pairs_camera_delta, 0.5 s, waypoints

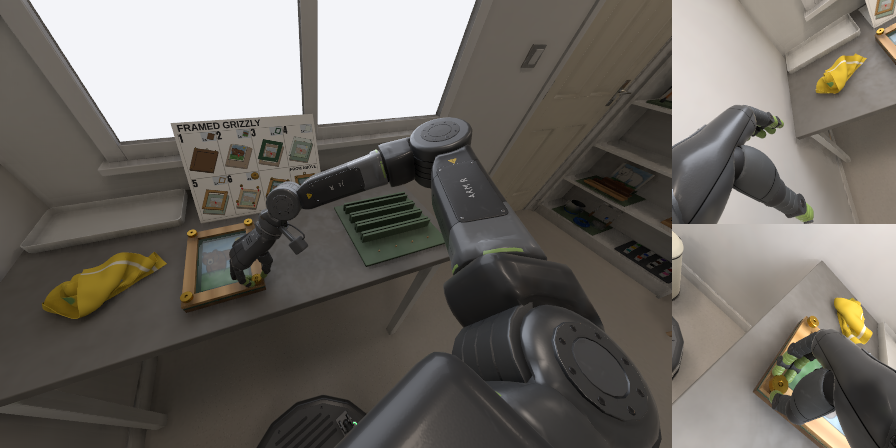R -196 131 552, -6 70 71, -86 32 -39, 16, tips 15 31 124, 24 61 125, 6 62 125, -10 42 56, -22 42 51. L -491 197 36, -6 70 71, 59 60 -55, 96, tips 15 12 123, 21 -106 124, 4 -106 125, -13 -107 122, -28 -104 102. Base. Head -36 41. Camera 542, 6 -71 -71

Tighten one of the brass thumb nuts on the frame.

R: position x=+0 y=-1 z=+0 rotation rx=+0.1 ry=-0.1 rz=-0.2 grip=+9 thumb thumb_x=+0 thumb_y=-6 thumb_z=+0 index index_x=+0 index_y=+6 index_z=+0 middle middle_x=+0 middle_y=+6 middle_z=+0 ring ring_x=+1 ring_y=-1 ring_z=+1 little little_x=+0 little_y=+0 little_z=+0 | L: position x=+0 y=+0 z=+0 rotation rx=-0.1 ry=+0.0 rz=+0.0 | base forward=+0 left=+0 turn_left=+0.0 | head pan=+0.2 tilt=-0.1
